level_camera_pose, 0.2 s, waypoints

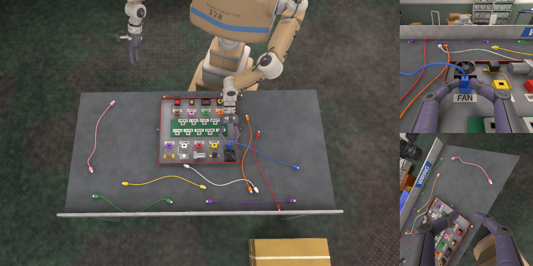R -310 1160 759, -17 82 -55, -45 43 78, 27, tips 0 -23 146, 0 21 147. L 140 1394 452, 0 45 -89, -100 -4 -2, 14, tips 0 13 145, 0 -18 146. Base. Camera 1437, 0 94 34, 100 0 0
R423790440483582445455543578027t500500500i500500500 L535848363500545411400496498014t500500500i500500500 B500500500

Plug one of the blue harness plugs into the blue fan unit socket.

R425791439484583446460545580027 L535847364500546411400496498030t500510501i500494500
